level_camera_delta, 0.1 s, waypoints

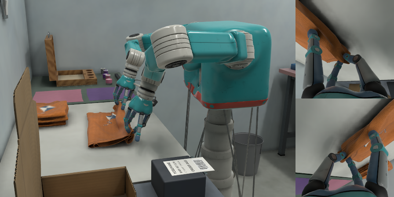R -124 431 1384, -33 94 -10, -91 -35 -23, 0, tips 0 -4 123, 75 0 122, 0 9 123, -75 0 122. L -55 434 1066, -35 93 -9, 91 36 22, 0, tips 0 4 123, 83 0 119, 0 -9 123, -84 0 118. Base. Camera 484, 0 28 96, 100 0 0

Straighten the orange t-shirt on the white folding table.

R522512505500500498499t500528476i500500500m500462465r499500500 L523511506500500499500t500472476i502500499m500538465r498500498 B500500500
